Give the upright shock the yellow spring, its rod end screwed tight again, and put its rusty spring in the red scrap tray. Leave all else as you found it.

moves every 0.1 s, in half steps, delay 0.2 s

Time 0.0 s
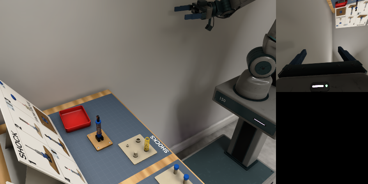C534 R552580524404507474526500403110e664528492

hold
B505500500
B517500500
B532500500
B546500500
B554500500
B556500500
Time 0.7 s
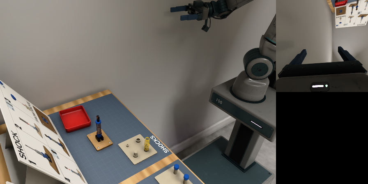C534 R544580519404507474526500403110e658528488

B552500500
B543500500
B529500500
B513500500
hold
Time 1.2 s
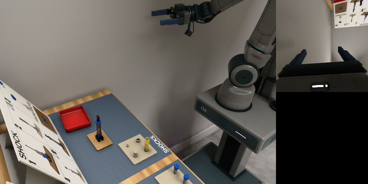C534 R522580503404507474526500403110e636528472

hold
hold
hold
hold
hold
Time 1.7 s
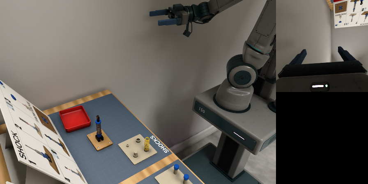C534 R521580502404507474526500403110e633528470

R497500497501498499500
R487502487504492496500
R473506476508484494500
R459510462516476490500
R449514446520466486500
R442522431524458482500
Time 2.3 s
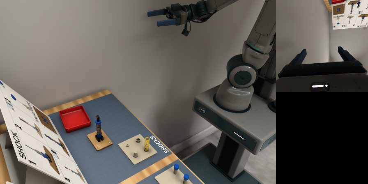C534 R519581500406510469532503405110e630527471

R435532418530452479500
R435542407534446477500
R436552397538442476500
R439560391544440476500
R443566387547438476500e390518477
